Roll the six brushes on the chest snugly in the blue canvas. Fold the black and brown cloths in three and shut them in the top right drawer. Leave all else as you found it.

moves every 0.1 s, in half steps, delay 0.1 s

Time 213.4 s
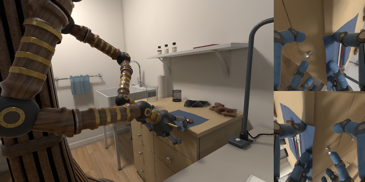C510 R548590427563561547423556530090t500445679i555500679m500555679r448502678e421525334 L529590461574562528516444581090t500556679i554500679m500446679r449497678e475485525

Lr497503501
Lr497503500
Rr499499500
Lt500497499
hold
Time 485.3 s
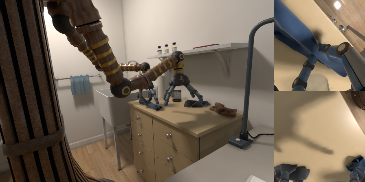C510 R568562466505600492442509581196t500364659i638500662m500638661r362500662e478525422 L517574532500600499413500450010t500514679i640500660m500485679r356500659e419492567

hold
hold
hold
hold
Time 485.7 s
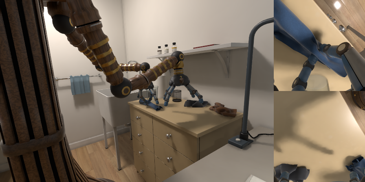C510 R568562466505600492442509581196t500364659i638500662m500638661r362500662e478525422 L517574532500600499413500450010t500514679i640500660m500485679r356500659e419492567

hold
hold
hold
hold
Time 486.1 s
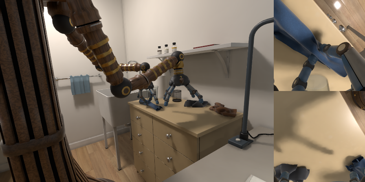C510 R568562466505600492442509581196t500364659i638500662m500638661r362500662e478525422 L517574532500600499413500450010t500514679i640500660m500485679r356500659e419492567

hold
hold
hold
hold
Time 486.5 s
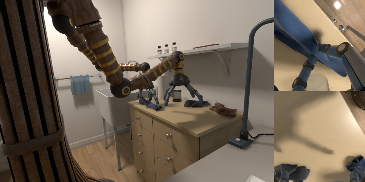C510 R568562466505600492442509581196t500364659i638500662m500638661r362500662e478525422 L517574532500600499413500450010t500514679i640500660m500485679r356500659e419492567

hold
hold
hold
hold
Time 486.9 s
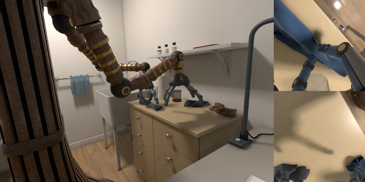C510 R568562466505600492442509581196t500364659i638500662m500638661r362500662e478525422 L517574532500600499413500450010t500514679i640500660m500485679r356500659e419492567

hold
hold
hold
hold
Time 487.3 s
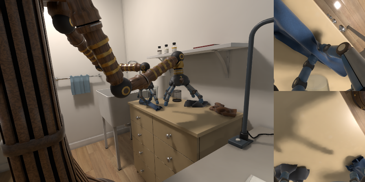C510 R568562466505600492442509581196t500364659i638500662m500638661r362500662e478525422 L517574532500600499413500450010t500514679i640500660m500485679r356500659e419492567

hold
hold
hold
hold
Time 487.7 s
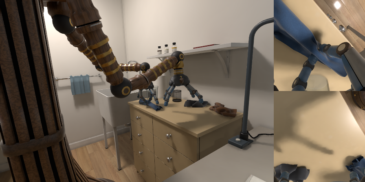C510 R568562466505600492442509581196t500364659i638500662m500638661r362500662e478525422 L517574532500600499413500450010t500514679i640500660m500485679r356500659e419492567

hold
hold
hold
hold
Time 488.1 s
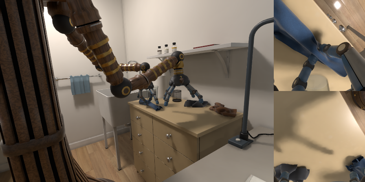C510 R568562466505600492442509581196t500364659i638500662m500638661r362500662e478525422 L517574532500600499413500450010t500514679i640500660m500485679r356500659e419492567

L499496498502500501500
L499494498
L497492495502500501500
L497492495502500501500
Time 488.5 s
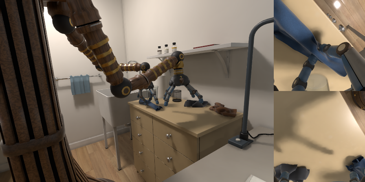C510 R568562466505600492442509581196t500364659i638500662m500638661r362500662e478525422 L517574532500600500413500450010t500514679i640500660m500485679r356500659e419492567

L497492495503500503500
L497490495
L497488495504500501500
L497488497504500501500
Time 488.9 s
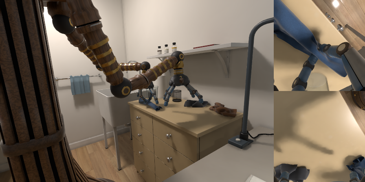C510 R568562466505600492442509581196t500364659i638500662m500638661r362500662e478525422 L516572532499600503413500450010t500514679i640500660m500485679r356500659e420491567

L497490497
L497490495503500503500
L497490495
L497492495504500501500
